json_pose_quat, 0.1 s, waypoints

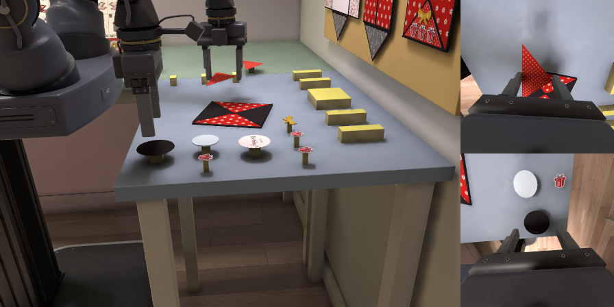R 292 -271 78, 0 0 -100, 0 -100 0, 78. L 428 39 70, 0 1 -100, 98 -21 0, 63. Camera 399 -920 313, 3 90 -43, 100 -6 -4
{"right": {"position": [0.292, -0.271, 0.078], "rotation": [0.002, -1.000, 0.001, 0.000], "gripper": 0.078}, "left": {"position": [0.428, 0.039, 0.070], "rotation": [0.003, -0.777, -0.630, -0.001], "gripper": 0.063}}

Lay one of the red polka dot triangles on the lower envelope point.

{"right": {"position": [0.291, -0.270, 0.078], "rotation": [0.004, -1.000, 0.004, -0.003]}, "left": {"position": [0.416, -0.014, 0.070], "rotation": [-0.001, -0.794, -0.608, -0.002], "gripper": 0.060}}
